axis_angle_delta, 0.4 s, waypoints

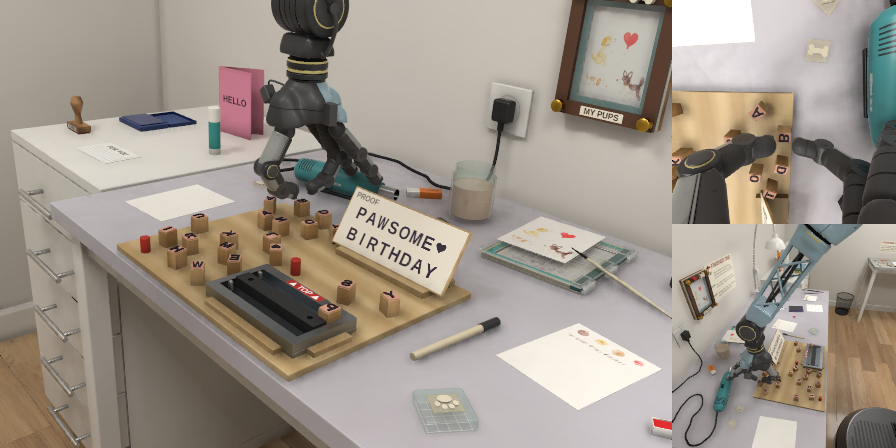R 735 13 45, 0 0 -100, 100 -8 0, 18, tips 0 -22 158, 30 124 158, 0 20 160, -30 125 157. Base. Camera 75 -712 399, 66 65 -38, 72 -70 5

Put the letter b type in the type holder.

position: 0.0 0.0 -1.0; rotation: 0.03 -0.03 1.00 0.6; gripper: 1.8; thumb: 0.0 0.1 0.0; index: 0.0 0.1 -0.1; middle: 0.0 -0.1 0.0; ring: 0.0 0.0 0.0
base: -0.1 0.0 0.0
